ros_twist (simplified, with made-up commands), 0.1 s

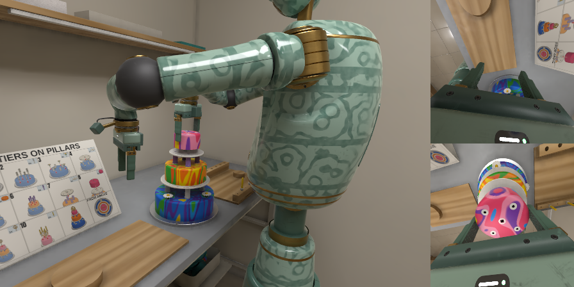R 395 -96 1099, 1 1 -100, -27 -96 -1, 100. L 485 168 1031, 1 2 -100, 76 -65 0, 76. Base. Camera 53 824 1292, 24 -95 -21, -96 -26 6

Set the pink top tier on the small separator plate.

right_twist: {linear: {x: -0.003, y: -0.002, z: -0.028}, angular: {x: 0.00, y: 0.00, z: 0.00}}
right_gripper: {position: 0.092}
left_twist: {linear: {x: 0.000, y: 0.000, z: 0.000}, angular: {x: 0.00, y: 0.00, z: 0.00}}
left_gripper: {position: 0.076}
cmd_vel: {linear: {x: 0.000, y: 0.000}, angular: {z: 0.00}}
